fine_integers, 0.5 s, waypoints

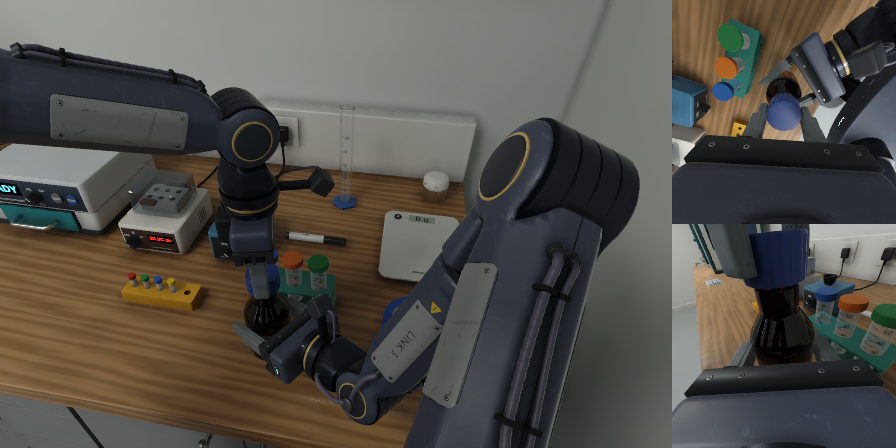R 410 26 84, 52 83 -21, 84 -54 0, 69. L 401 12 184, 0 0 -100, -96 -28 0, 46. Camera 23 -154 599, 77 13 -62, 17 -99 1
41048,2636,8432,-18045,-9907,-14606,6928,40095,1169,18403,25160,-18771,-15,4555

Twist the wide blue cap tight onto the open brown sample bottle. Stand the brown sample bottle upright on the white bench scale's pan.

41015,2631,8497,-18035,-9918,-14615,5929,40130,1149,17632,25167,-18771,-8,3570
